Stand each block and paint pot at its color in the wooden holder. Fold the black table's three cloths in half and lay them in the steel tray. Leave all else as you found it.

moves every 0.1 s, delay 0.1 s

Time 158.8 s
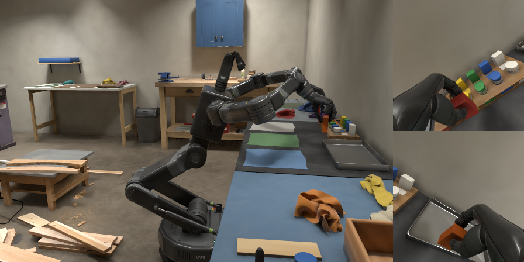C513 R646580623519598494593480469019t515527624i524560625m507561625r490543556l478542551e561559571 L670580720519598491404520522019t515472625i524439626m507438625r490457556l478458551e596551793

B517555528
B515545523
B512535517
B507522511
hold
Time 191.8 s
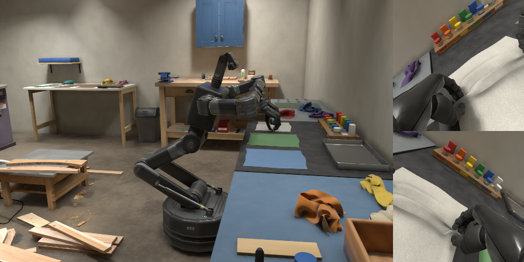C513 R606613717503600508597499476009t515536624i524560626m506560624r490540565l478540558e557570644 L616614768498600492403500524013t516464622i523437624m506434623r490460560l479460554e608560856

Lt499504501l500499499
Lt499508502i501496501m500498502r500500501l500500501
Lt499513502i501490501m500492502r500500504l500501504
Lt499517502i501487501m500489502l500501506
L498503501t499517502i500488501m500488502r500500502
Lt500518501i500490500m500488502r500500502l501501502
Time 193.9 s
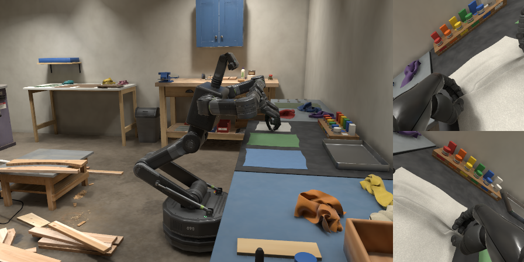C513 R606613717503600508597499476009t516535624i524559626m506560625r490540565l478540558e557569644 L616614768498600492403500524000t518454618i523437623m506440622r491460561l480461556e608560856

Lr500500497l500500498
Lt499504502m500499502
Lt499506502i501498501m501496502r500500501l500500501
Lt499512502i501494501m501491502r500501503l500500503
L498503500t499515502i501492501m501488502r500499505
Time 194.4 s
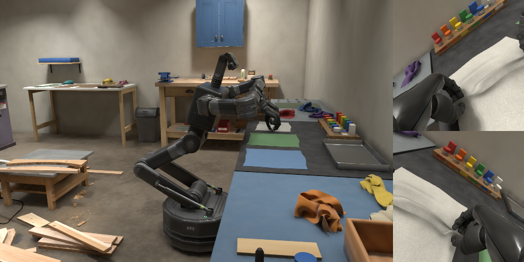C513 R606613717503600508597499476009t516535624i524559626m506560625r490540565l478540558e557570644 L616614768499600492403501524007t516462622i523438624m506441623r490460559l479461554e608560856

Lt499516502i501491501m500488502r500500504
L498502500t499516503i501491502m500489503l500500502
Lt499516502m500491503r500500502
Lt499515502i500494501m500491503l500500502
L499503501t499512502i500498501m500494503r500500502l500500502
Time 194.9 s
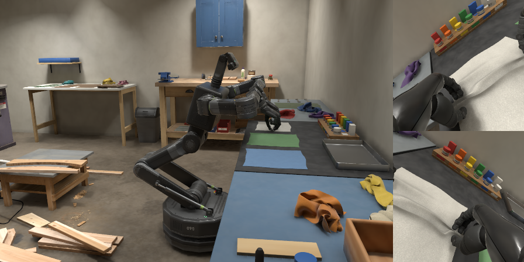C513 R606613717503600508597499476009t516535624i524559626m506560625r490540565l478540558e557570644 L616613768498600492403500524028t515474624i524430626m506432624r491460564l478461557e608560856

Lt500503501i500501500m500496502
L499503501t501491499i500507499m500502500r499499499l501500500
L499503501t502481495i499511497m500506498r500500497l501500497
Lt503473491i498514496m500511496r500500497
L499502501t503472489i498513496m499515495r500500497
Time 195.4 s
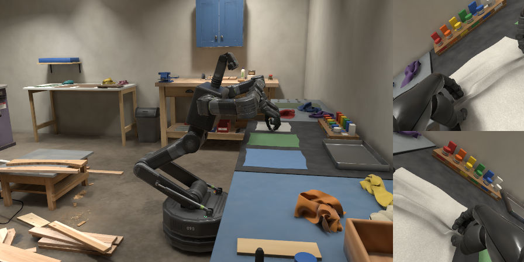C513 R606613717503600508597499476009t516535624i524559626m506560625r490540565l478540558e557570644 L616613768498600492403500524020t516469623i523435625m506432624r490460564l479461558e608560856

Lt502481491i499511497m499513496r500500497l501500498
L499501500t502484493r500500497l501499498
L499502500t501489496i499509498m500506499r500500497l500499498
Lt500494499i499507499m500504500r500500497l500500498
Lt499498500i500505499m500502500r500499497l500500498
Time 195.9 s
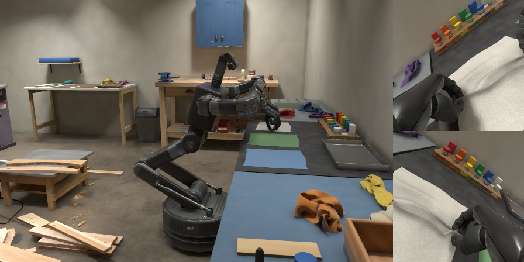C513 R606613717503600508597499476009t516535624i524559626m506560625r490540565l478540558e557569644 L616614768498600492403500524000t517455620i523441624m506442623r490460559l479460554e608560856

L499503500t499500501i500504500m501501501l500499498
Lt499501501i500503500
Lt498504501i500501500m500499501r500500502l500500501
L498503500t498507502i501498500m500496502r500501506l500501503
Lt499510502i501496500m500495502l501502507
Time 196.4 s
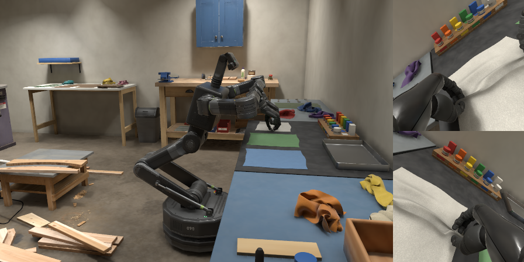C513 R606613717503600508597499476009t516535624i524559626m506560625r490540565l478540558e557570644 L616614768498600492403501524003t516460622i523442625m506443623r491460560l479460553e608560856

Lt499510502i501495501m500494502l500501506
Lt499511502r500500502
L498502500t499507502r499499503
Lt500497500i500501500m500500501r499499502
Lt501487496i499506498m500504499r500499498l501499498
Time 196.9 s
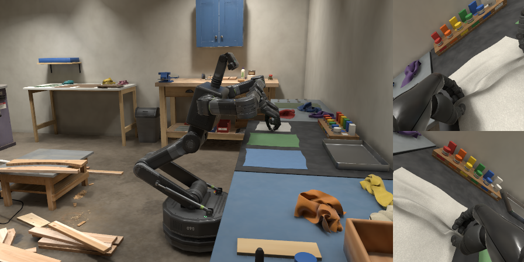C513 R606613717503600508597499476009t516535624i524559626m506560625r490540565l478540558e557570644 L616613768498600492403500524007t516463623i524440625m506441623r490460565l478461559e608560856

Lt502479491i498511496m500509496
Lt503476488i498512495m500512495r500500497l501500497
Lt504474486i498514494m499513494r500500497l500500498
L499502500t504472485i498515494m499514494l500500498
Lt504471483i497516493m499515493r500500497l500500498
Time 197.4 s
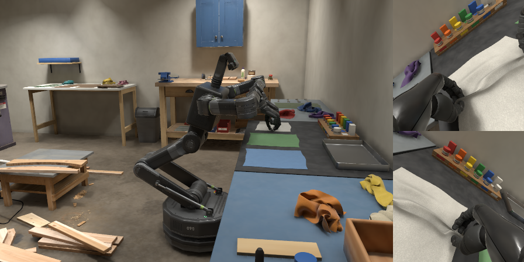C513 R606613717503600508597499476009t516535624i524559626m506560625r490540565l478540558e557570644 L616614768498600492403500524000t517457621i523442624m505445622r490459561l479460555e608560856

Lt504470483i497517493l500499498
L499503500r500499497l500499498
Li497518493l500499498
Lt504470482m502510495l500499498
Lr499499499l500499498
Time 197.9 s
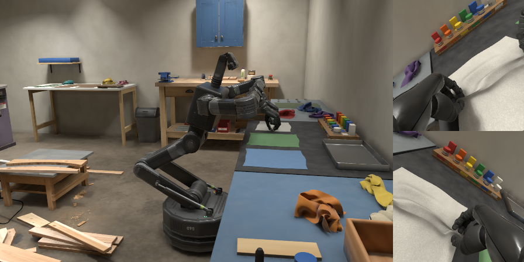C513 R606613717503600508597499476009t516535624i524559626m506560625r490540565l478540558e557570644 L616614768498600491403500524000t516456621i523442624m502450621r490459557l478459552e608561856

L499502500t504469482i497519492
Lr500499499
Lr500499499
L499503500m503510495
hold
Li497520492
hold
Lt503468481
Lt502468481m502509495
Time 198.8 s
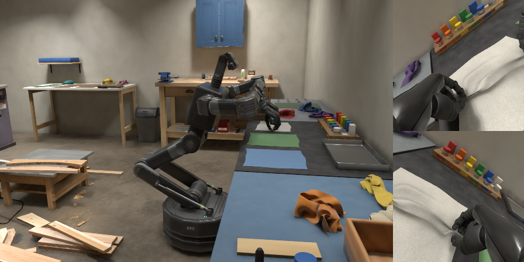C513 R606613717503600508597499476009t516535624i524559626m506560625r490540565l478540558e557570644 L616614768498600492403500524000t519455622i529444624m503452621r490457556l478458551e608561856

Li491517493
Lt502467481m501510494
Li490518492m498511493
Rt500501500i500499499m500499500 Lt501466480i491519492m498512493
Rt500508498i499496499m500496499r500500499l501500499 Li494522490
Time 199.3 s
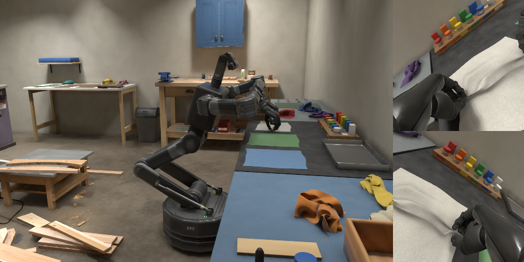C513 R606613717503600508597499476009t516535624i524559626m506560625r490540565l478540558e557570644 L616613768498600491403500524000t518455622i525443625m506451622r490457556l478458551e608561856

Rt501516494i498492497m500492497r500500497l501500497
R499502501t502521491i498490496m500489495
Rt502517493m500491496r500500497l500500498 Lt499466479m499505497
Rt502514494i499493497m499493497r500500497l500500498 L499504499m500502499
R499502500t501514495l500501498 Li494524490
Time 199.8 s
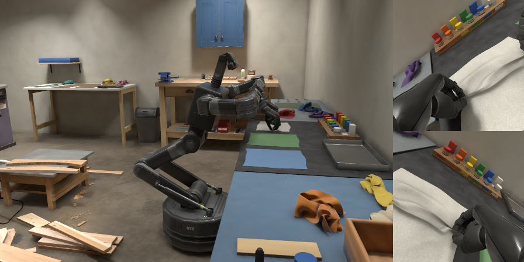C513 R606613718503600508597499476001t516541622i523556624m507557623r490540562l479540556e557570644 L616613769498600491403501524000t523455623i525442626m505462616r490457556l478458551e607561856

Rt501512496i499494498m499494498r500501497l501501498
Rt501511496l500501498
Rt501509497m500495499r500501498l500501498
Rt501511496m500494498 Li496524489
Rt502518492i498490496m500491496r500501499
R499501499t502519492m499490496
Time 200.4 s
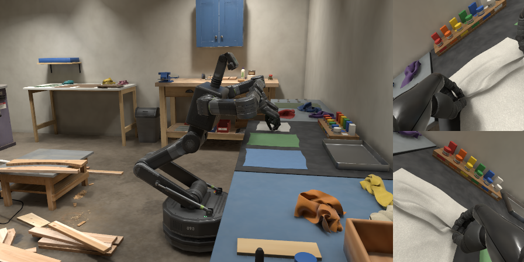C513 R606613718503600508597499476001t515541622i523556624m506557624r490542557l478541552e557570644 L616613768498600491403501524000t522455623i523442626m505463616r490457556l478458551e608561856

Rr499501499l500500499
R499502499
Ri499489496
Rr500501499
hold
Rt502519491m500490496
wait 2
L499503501t498469482i496522490m500498501r500500501l500500501
Lt496484492i498513495m501490505r500502503l501502502
L499502500t493503500i498503498m501481508r500503506l501503507
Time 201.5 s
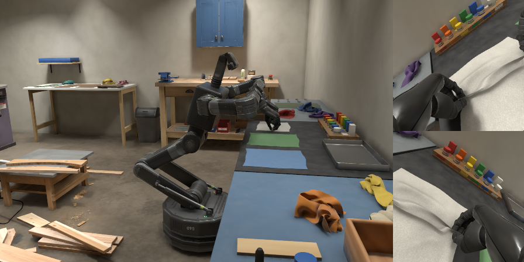C513 R606613718503600508597499476000t516541622i524556625m506557624r490543556l478541551e557570644 L616613768498600491403500524000t523455623i527442626m505461616r490457556l478458551e608561856

L499501499t492511502i498499499m501481508r500502508l501502507
Lt492512502i499500499m501481508
Lt492511502i499500500m501484506r500499503l500500502
Lt493510501m501489504r500500502l500500501
L499503501i499500500m501490503
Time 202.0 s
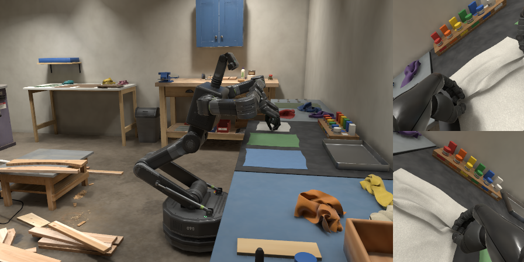C513 R606613718503600508597499476000t516541622i524556625m506557624r490543556l478541551e557570644 L616613768498600492403500524009t515465624i524440625m506441625r490460565l479461559e608560856

Lt496513501i499494500m500486503
L500502500t497512501i499493500m500485503
Lt498512501m500485503
L500501501t499510501i500497500
Lt500513500i500493499m500484502
